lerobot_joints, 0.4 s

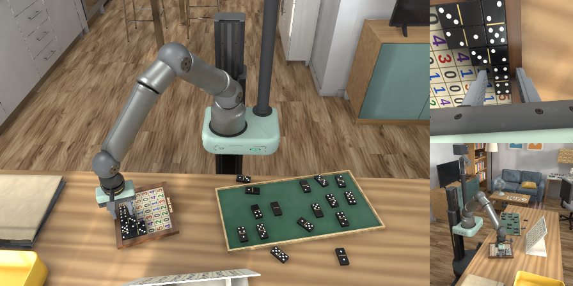R joints 34 40 0 87 0 53 -54, 525 -324 33, 0 0 -100, 34 -94 0, 41. Torso joints 410. Base. Camera 1161 41 912, -75 -7 -66, -7 100 -3
{"j1.pos": 33.6, "j2.pos": 40.3, "j3.pos": -0.1, "j4.pos": 87.2, "j5.pos": 0.0, "j6.pos": 52.5, "j7.pos": -53.7, "grip.pos": 37, "t1.pos": 409.7, "forward.pos": 0.0, "left.pos": 0.0, "turn_left.pos": 0.0}

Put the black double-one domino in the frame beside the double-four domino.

{"j1.pos": 30.8, "j2.pos": 36.5, "j3.pos": -0.1, "j4.pos": 89.2, "j5.pos": 0.0, "j6.pos": 54.3, "j7.pos": -50.4, "grip.pos": 37, "t1.pos": 409.6, "forward.pos": 0.0, "left.pos": 0.0, "turn_left.pos": 0.0}
